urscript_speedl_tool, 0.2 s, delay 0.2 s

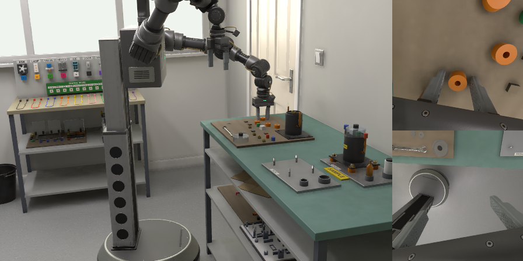R 86 273 1940, 0 100 0, 49 0 -87, 110. L 350 642 2429, 0 100 0, -97 0 -23, 44. Base. Camera 666, -1 28 96, 100 3 0

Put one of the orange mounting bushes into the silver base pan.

speedl(in_tool([0.000, 0.000, 0.000, 0.00, 0.00, 0.00]), a=5) # right
rq_move(0) # right
speedl(in_tool([0.000, 0.000, 0.000, 0.00, 0.00, 0.00]), a=5) # left
rq_move(197) # left
set_base([0.000, 0.000, 0.00])
